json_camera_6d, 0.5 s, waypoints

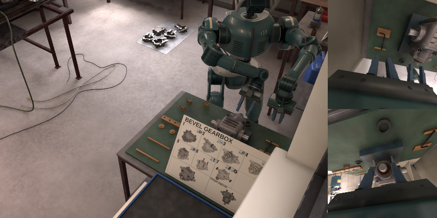R 407 12 1682, -42 91 7, 81 40 -43, 48. L 519 48 1503, 3 72 69, -81 -39 44, 20. Base. Camera 2157, -1 -72 -69
{"right": {"position": [0.407, 0.012, 1.682], "rotation": [0.421, 0.123, 0.899, 0.806, 0.405, -0.433], "gripper": 0.048}, "left": {"position": [0.519, 0.048, 1.503], "rotation": [-0.588, 0.571, -0.572, -0.808, -0.392, 0.440], "gripper": 0.020}, "base": [0.000, 0.000, 0.000]}

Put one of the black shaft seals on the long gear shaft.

{"right": {"position": [0.382, -0.053, 1.655], "rotation": [0.527, -0.162, 0.834, 0.807, 0.404, -0.431], "gripper": 0.048}, "left": {"position": [0.519, 0.048, 1.503], "rotation": [-0.589, 0.571, -0.573, -0.808, -0.392, 0.440], "gripper": 0.020}, "base": [0.000, 0.000, 0.000]}
